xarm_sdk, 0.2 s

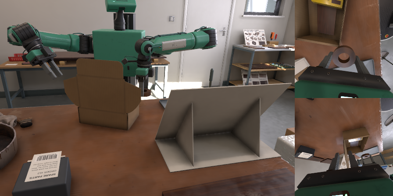R 684 -135 998, 10 60 -79, -99 16 0, 29. L 561 227 902, 0 0 -100, -99 15 0, 71. Base. Camera 1516 339 1246, -93 -9 -37, -11 99 2
right.set_servo_cartesian([683.8, -134.6, 997.9, -179.8, 37.4, -99.1])
right.set_gripper_position(227)
left.set_servo_cartesian([560.5, 226.9, 902.3, 180.0, 0.0, -98.6])
left.set_gripper_position(549)
base.move(0.0, 0.0, 0.0)

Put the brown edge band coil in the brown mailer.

right.set_servo_cartesian([683.6, -134.9, 997.8, -179.8, 37.5, -99.1])
left.set_servo_cartesian([595.1, 179.0, 900.8, 180.4, -0.2, -98.6])
left.set_gripper_position(411)
